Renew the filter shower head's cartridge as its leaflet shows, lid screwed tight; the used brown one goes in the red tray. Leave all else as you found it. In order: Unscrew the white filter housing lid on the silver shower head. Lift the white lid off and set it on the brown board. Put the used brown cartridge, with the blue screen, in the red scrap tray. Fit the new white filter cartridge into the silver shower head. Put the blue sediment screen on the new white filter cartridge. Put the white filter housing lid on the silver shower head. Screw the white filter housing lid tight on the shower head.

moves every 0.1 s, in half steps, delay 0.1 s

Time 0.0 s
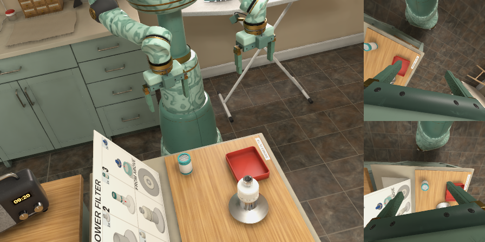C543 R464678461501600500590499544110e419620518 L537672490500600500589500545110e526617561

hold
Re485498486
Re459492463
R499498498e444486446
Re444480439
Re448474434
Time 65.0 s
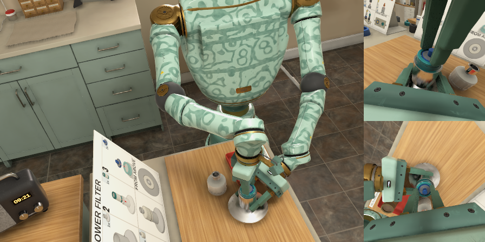C543 R517714399500600500449500414028e468665451 L515730397422536450446500584053e587699490

R498476501
R488466514499500498511
R466468534
R444482552500500500520
R432496563
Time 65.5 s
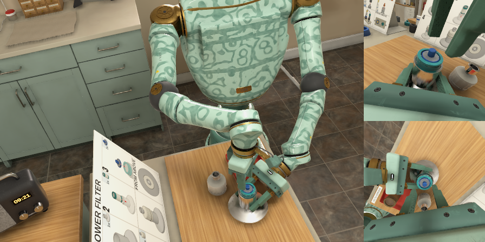C543 R513708404500600499449499414053e456664451 L515730397422536450446500584053e587699490

R430514567503500500520
R436530565
R448538552
R469540532
R487532516
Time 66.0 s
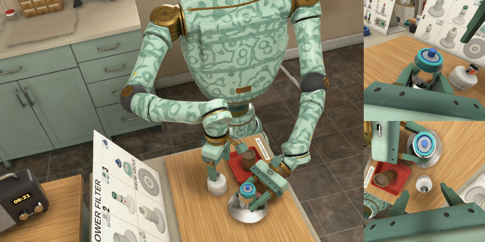C543 R497714419500600499449499414079e437669459 L515730397422536450446500584053e587699490

R493518507
R498506504
R500502503
hold
hold
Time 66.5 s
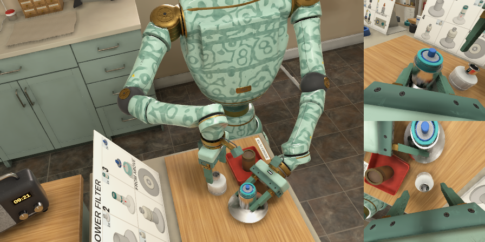C543 R496717420500600500449500414079e436671460 L515730397422536450446500584053e587699490

hold
hold
R497526502
R495554503
R498566504
R500566503
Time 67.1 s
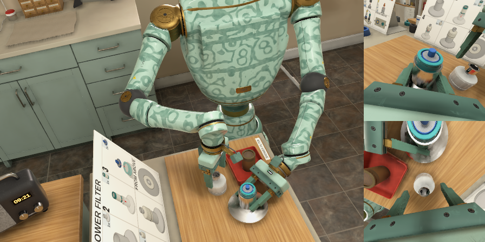C543 R495727420500600500449500414079e437676462 L515730397422536450446500584053e587699490

R501552502
R501536502
hold
R500504503
hold
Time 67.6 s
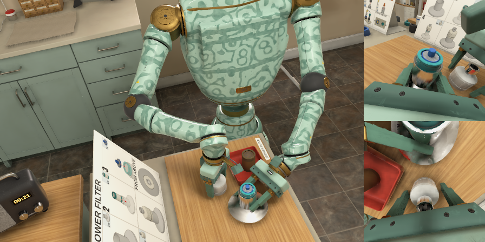C543 R495735420500600500449500414079e438681464 L515730397422536450446500584053e587699490

R500500503500500500460
R500500500500500500460
R500498500500500500460
R500498500500500500490
R500498503499500498490
R500498503499500498490
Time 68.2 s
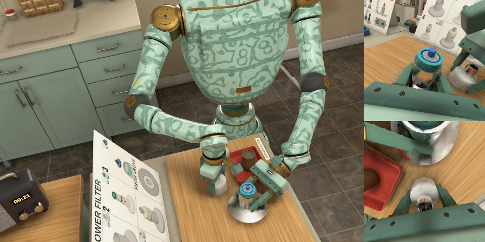C543 R495736420500600500449500414060e438681464 L515730397422536450446500584053e587699490

hold
hold
hold
hold
R502476499
R503450498
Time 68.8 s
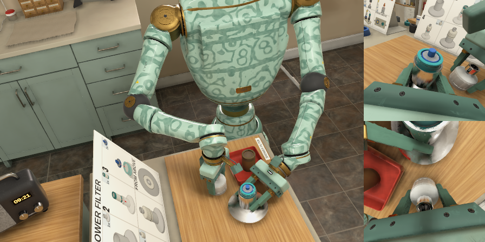C543 R495734420501600500449500414060e437680464 L515730397422536450446500584053e587699490

R507426493
R512414489
R522410482
R530416474501500502500
R541426461
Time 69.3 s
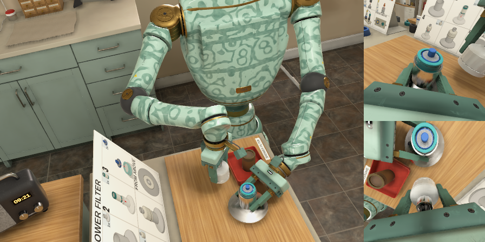C543 R500712416500600500449500414060e441668456 L515730397422536450446500584053e587699490

R549440455
R557456449
R561476444
R554504449
R544528461
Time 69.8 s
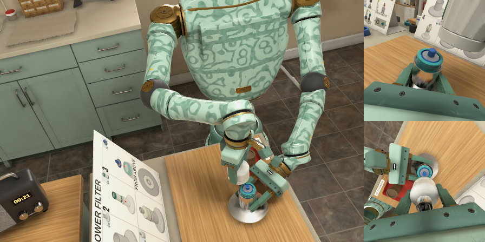C543 R514704402500600501449501414060e462660450 L515730397422536450446500584053e587699490

R522540479
R507540493
R498526501
hold
hold
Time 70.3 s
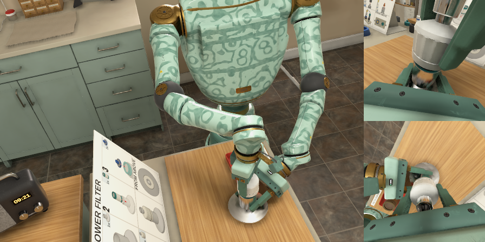C543 R517712399500600500449500414060e467664451 L515730397422536450446500584053e587699490

hold
R500508500
R501518502
R501522502
R501520502
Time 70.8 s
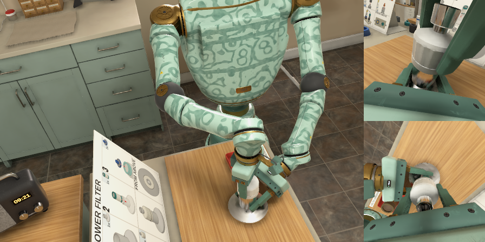C543 R517715399500600500449500414060e467666451 L515730397422536450446500584053e587699490

R501514502
hold
hold
R502506503499546498500
R502506503497592500500
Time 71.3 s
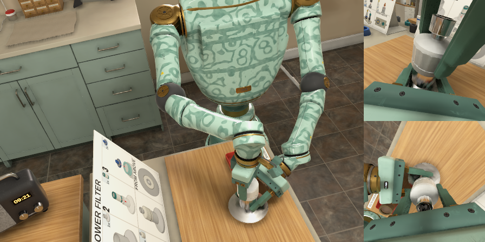C543 R517716399500600500438500421060e468666451 L515730397422536449446500584053e587699490

R502506503497610500500
R501506502497614500500
R501506502497614500500
R501506502497616500500
R501504502497614500500
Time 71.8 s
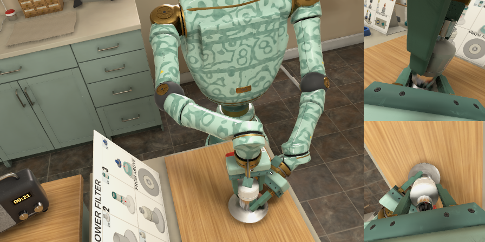C543 R517716399500600501401500512060e467664451 L515730397422536449446500584053e587699490

R501504502497614500500
R501504502496612501500
R501504502498614501500
R501504502498612501500e498486497
R501504502497614500500
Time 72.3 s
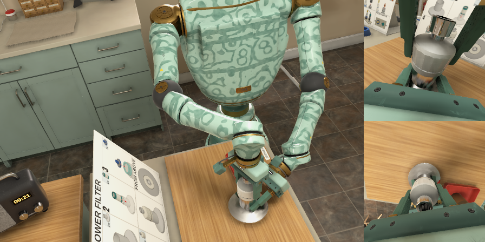C543 R517716399500600501461500592060e466661450 L515730397422536449446500584053e587699490

R501504502497614500500
R503504500497612500500
R503504500497612500500
R503504500497614500500
R503504500497616500500
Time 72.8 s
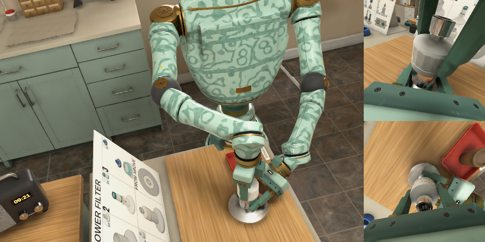C543 R517716399501600501559499580060e465659449 L515730397422536449446500584053e587699490

R502504499496614501500
R500502500497612502500e500482497
R500502500497612502500
R500504500497614502500
R500502500497614502500
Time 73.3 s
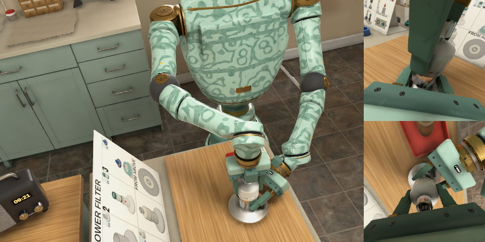C543 R517716400501600501599499489060e465655449 L515730397421535449446499584053e587699490

R500502500498614501500
R500502500498614501500
R500502500497614502500
R500502500497604502500e505480497
R500502500498566501500
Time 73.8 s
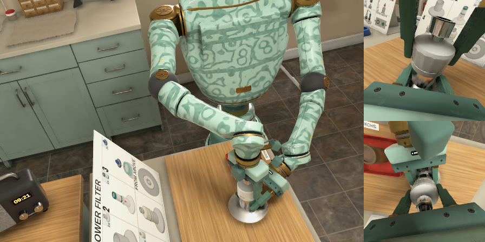C543 R517716399501600500542500409060e465651448 L515730397422536449446499584053e587699490

R500502500498526501500
hold
hold
R500502500500500503511
hold
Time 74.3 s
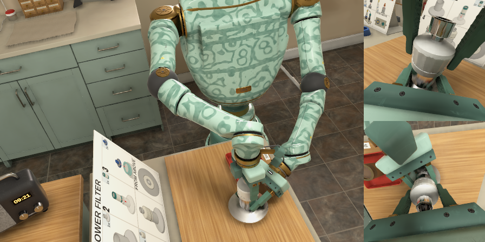C543 R517716399500600500532500405071e465650448 L515730397422536450446500584053e587699490

hold
hold
R500498503500492500500
R500498503500454500500
R498498501500414500500
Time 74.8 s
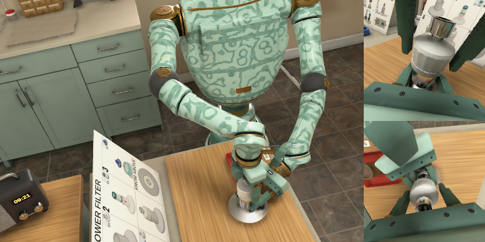C543 R517717399500600500545500411071e465651448 L515730397422536450446500584053e587699490

R500498500502394499500
R501500502503390500500
R501500502501392502500
R500498503501390502500
R500498503501390502500
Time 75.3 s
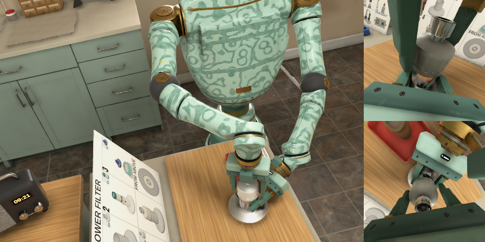C543 R517716399500600500600500491071e465655449 L515730397422536450446500584053e587699490

R498500501500390500500
R501500502500390500500
R500500503501390502500
R501498502501390502500
R500498500501390502500
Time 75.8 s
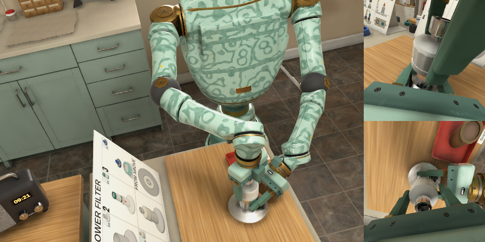C543 R517717399500600500560500580071e465659449 L515730397422536450446500584053e587699490

R500500503501390502500
R500500503501390502500
R500498503500390500500e500506500
R500498500502388499500
R498498501501390502500
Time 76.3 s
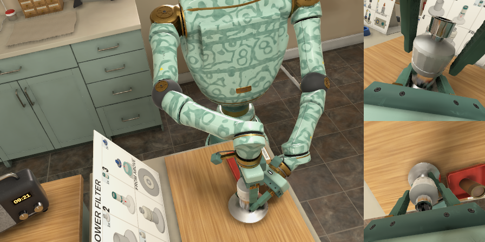C543 R517716399500600500462500593071e466662450 L515730397422536450446500584053e587699490

R501500502501390502500
R501500502500388500500
R498498501500390500500
R498498501500390500500
R500500503501398502500
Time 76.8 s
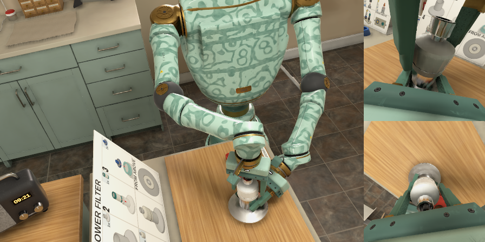C543 R517717399500600500401500515071e467665451 L515730397422536450446500584053e587699490

R501500502501436502500
R500498500500476500500
hold
hold
R500498503500500500500
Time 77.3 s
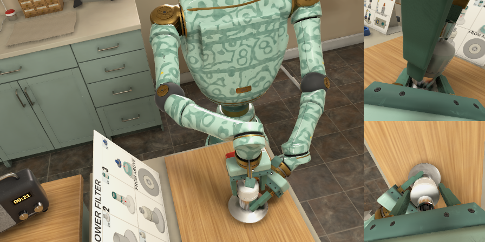C543 R517717399500600500401500487071e467665451 L515730397422536450446500584053e587699490

R500498503500500500460
R501498502500500500460
R501498502500500500460
R501500502500500500490
R501500502500524500490
R501500502499568498490
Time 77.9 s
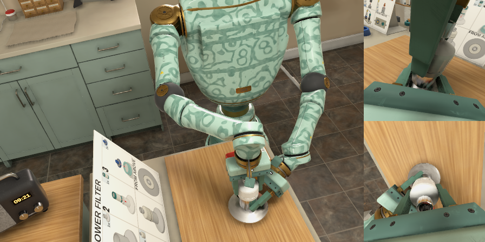C543 R517717399500600500401500488059e467665451 L515730397422536450446500584053e587699490

R501500502497600500500
R501500502497610500500
R501500502497610500500e497484495
R503500500499610498500
R501500502499610498500
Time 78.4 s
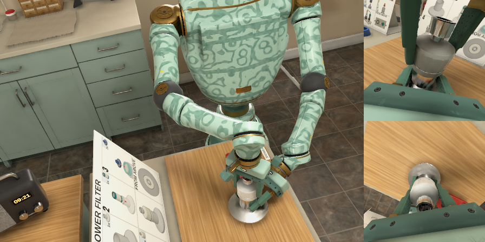C543 R517717399500600500431500572059e466662450 L515730397422536449446500584053e587699490

R501500502497612500500
R501500502497612500500
R503500500497610500500
R502500499497610500500
R502500499497610500500
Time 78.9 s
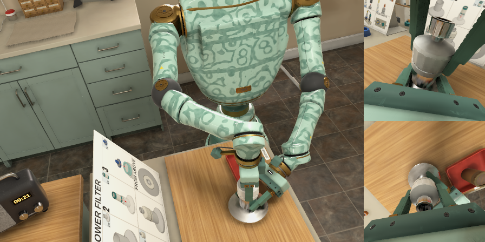C543 R517717399500600501526499597059e466660450 L515730397422536449446500584053e587699490

R500500500497612500500
R500500500497612500500e495482496
R500500500496610501500
R500500500497610502500
R500500500497610502500
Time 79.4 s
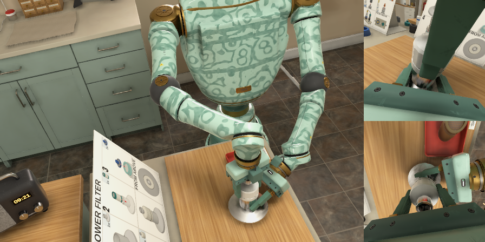C543 R517717399501600501596499527059e465656449 L515730397421536449446500584053e587699490

R500500500498610501500
R500500500498610501500
R500500500497610502500
R500498500497610502500
R500498500498612501500e503478498
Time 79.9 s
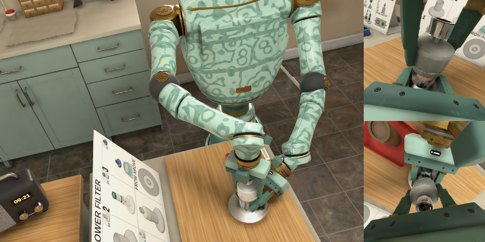C543 R517717399501600500573500432059e465653449 L515730397421536449446499584053e587699490

R500498500498586501500
R501498502498542501500
hold
hold
R501498502500500500512
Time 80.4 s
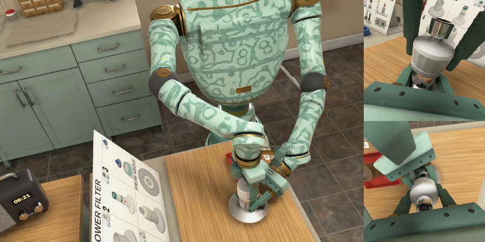C543 R517717399500600500531500405059e465650448 L515730397422536450446500584053e587699490

hold
R500498500500498500500
hold
R500500503500492500500
R500500503500454500500
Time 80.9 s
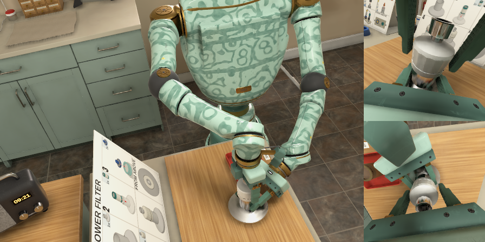C543 R517717399500600500532500405071e466651448 L515730397422536450446500584053e587699490

R500498503501414502500
R500498500501394502500
R500498500503390500500
R500500503503390500500
R501498502500388500500
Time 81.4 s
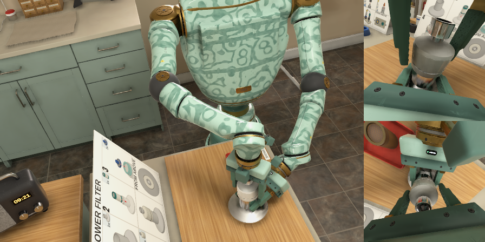C543 R517717399500600500592500460071e465655449 L515730397422536450446500584053e587699490

R501498502500390500500
R500498503501390502500
R500500503501390502500
R501500502501390502500
R500500500501390502500
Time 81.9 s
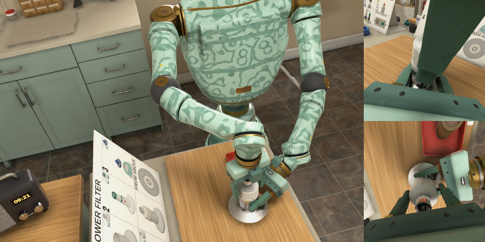C543 R517717399500600500581500558071e466659449 L515730397422536450446500584053e587699490

R498500501501390502500
R500498503502390499500
R501498502500390500500
R500500500501390502500
R501498502501390502500
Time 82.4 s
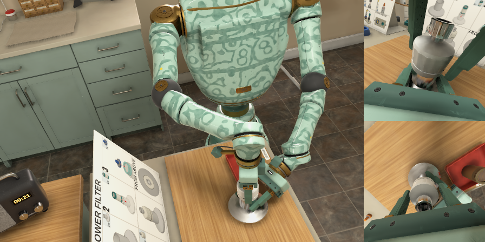C543 R517717399500600500492500600071e466662450 L515730397422536450446500584053e587699490

R500498503500390500500e497504500
R500500503500388500500
R498498501501390502500
R500498500501390502500
R500498500500390500500
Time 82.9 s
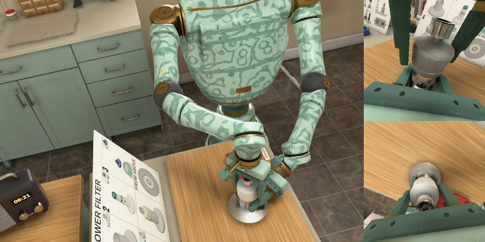C543 R517717399500600500410500544071e467664451 L515730397422536450446500584053e587699490

R500500503500398500500
R500500503500434500500
hold
hold
hold
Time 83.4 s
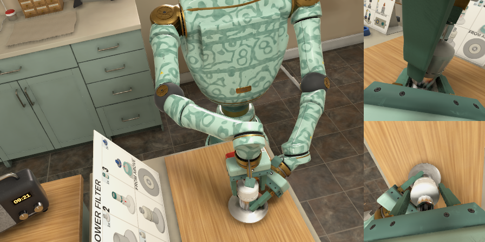C543 R517717399500600500401500486071e467665451 L515730397422536450446500584053e587699490

R501498502500500500460
R501498502500500500460
R498498501500500500460
R501498502500500500490
R501498502500524500490
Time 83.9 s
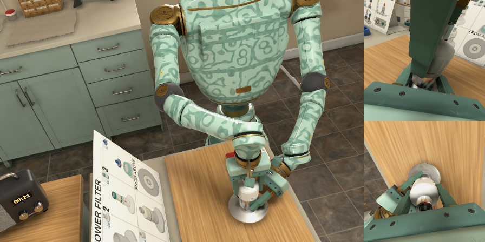C543 R517717399500600499401500486060e467665451 L515730397422536450446500584053e588699490

R501498502500568500490
R501498502499600498500
R501498502499612498500
R501498502499612498500
R503498500499612498500
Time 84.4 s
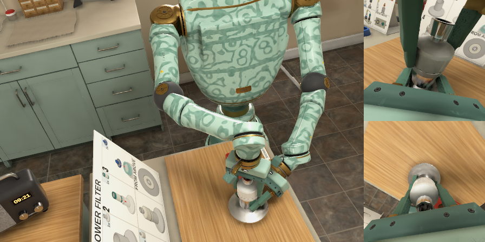C543 R517717399500600500424500565060e467664451 L515730397422536450446500584053e588699490

R503498500497612500500e497484495
R503498500497610500500
R500498500497612500500
R500500500497612500500
R500498500497610500500
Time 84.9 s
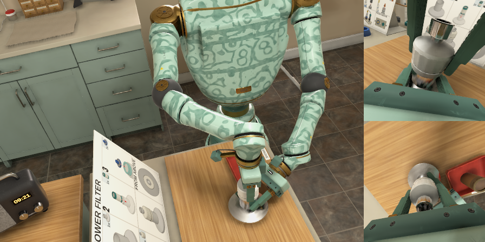C543 R517717399500600501517499599060e466660450 L515730397422536449446500584053e588699490

R500498500496610501500
R500498500496610501500
R500498500496612501500
R500500500497612500500
R500500500498610501500e500480497
